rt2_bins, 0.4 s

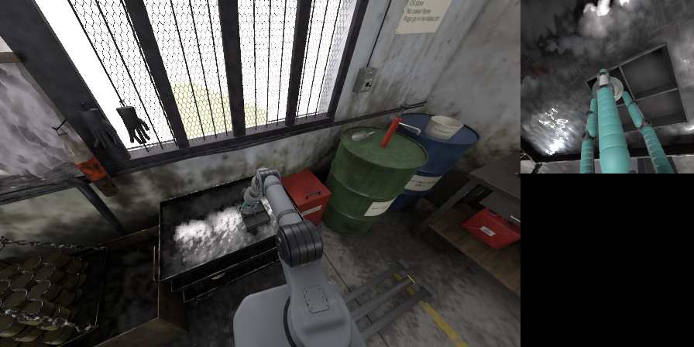R 720 68 640, 19 25 -95, 42 -89 -15, 64. Base. Head -14 42. Camera 21 149 1590, 72 -18 -67, -24 -97 0

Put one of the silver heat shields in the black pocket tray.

0 128 128 127 128 128 130 96 128 128 128 128 128
